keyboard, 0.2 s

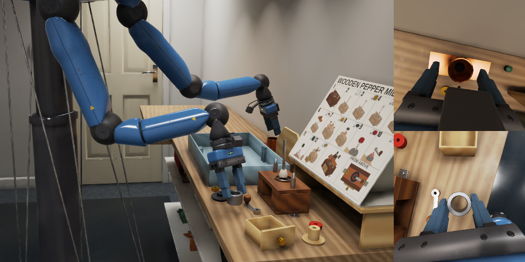R 115 438 1113, 25 91 -34, -82 1 -57, 43. L 353 422 1834, 33 94 7, 21 0 -98, 76. Base. Camera 505, 1 23 97, 100 -2 0

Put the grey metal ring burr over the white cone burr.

R> d20 r39 w13 q3 x10
